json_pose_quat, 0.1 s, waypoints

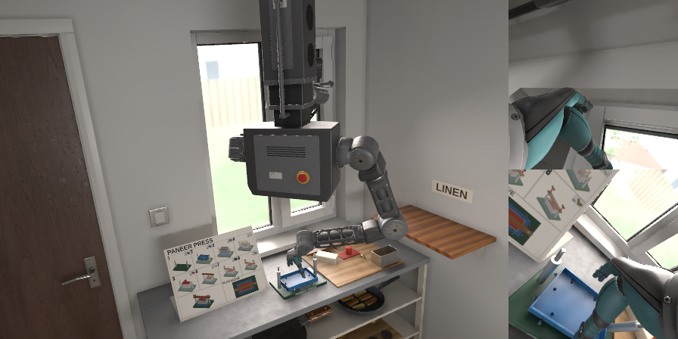R 111 49 79, 11 -10 -99, 64 77 -1, 96, tips 15 -12 123, 23 105 124, 6 106 125, -10 40 66. L 463 116 970, 85 52 13, 36 -36 -86, 96, tips 15 12 123, 21 -106 124, 4 -106 125, -13 -107 122. Base. Camera -1213 -425 982, 86 42 -28, 42 -90 -7
{"right": {"position": [0.111, 0.049, 0.079], "rotation": [0.067, 0.341, 0.937, -0.028], "gripper": 0.096, "thumb": [0.015, -0.012, 0.123], "index": [0.023, 0.105, 0.124], "middle": [0.006, 0.106, 0.125], "ring": [-0.010, 0.040, 0.066]}, "left": {"position": [0.463, 0.116, 0.970], "rotation": [0.540, -0.638, 0.164, -0.524], "gripper": 0.096, "thumb": [0.015, 0.012, 0.123], "index": [0.021, -0.106, 0.124], "middle": [0.004, -0.106, 0.125], "ring": [-0.013, -0.107, 0.122]}, "base": [0.000, 0.000, 0.000]}

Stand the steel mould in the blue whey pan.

{"right": {"position": [0.113, 0.047, 0.086], "rotation": [0.065, 0.341, 0.938, -0.023], "gripper": 0.091, "thumb": [0.015, -0.004, 0.125], "index": [0.023, 0.101, 0.125], "middle": [0.006, 0.101, 0.125]}, "left": {"rotation": [0.539, -0.639, 0.164, -0.523]}}
